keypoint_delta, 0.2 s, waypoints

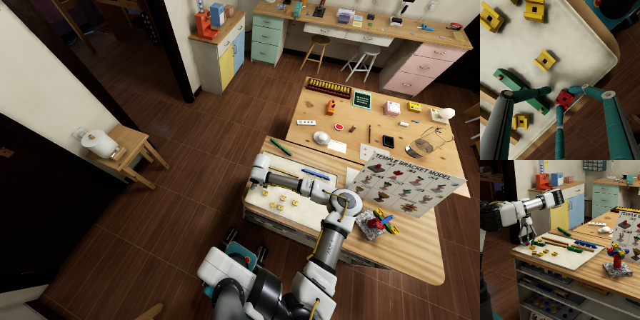R 104 988 361, 0 100 0, -99 0 16, 42, tips 0 -27 199, 24 14 200, -24 14 199. Base. Camera 1006, 0 88 48, 100 0 0

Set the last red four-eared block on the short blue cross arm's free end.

R500501500493499501507499499t500504500i496498500m503498500 B500500500
